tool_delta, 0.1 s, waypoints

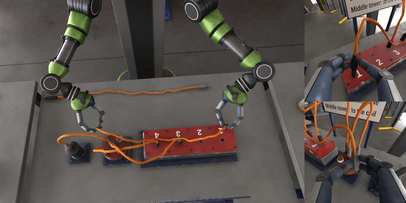R -245 859 274, 44 44 -78, -82 -16 -55, 11, tips 0 -14 143, 12 15 146, -12 15 145. L 266 848 279, -26 48 -84, -89 21 40, 10, tips 0 13 144, 12 -14 146, -12 -15 146. Base. Camera 1040, -2 91 41, 100 3 0

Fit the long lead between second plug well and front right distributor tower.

R509492522482532517489t500523488i500478489m500479490 L533546541513532480490t500473485i500522490m500523489 B501499500
